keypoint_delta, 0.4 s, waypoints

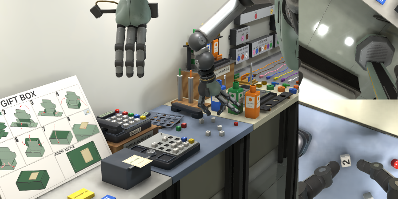R 241 698 1928, 18 97 15, 95 -13 -28, 23, tips 0 -21 145, 23 102 129, 0 20 147, -23 101 131. L -39 271 1100, 0 100 0, 16 0 99, 126, tips 0 76 145, 23 -74 147, 0 -74 147, -23 -74 147. Base. Camera 743, -1 31 95, 100 3 0

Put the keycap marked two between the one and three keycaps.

R499515500496501502505500500t500499500i500500500m500500500r500503497 L500500500500500500500500500 B500500500
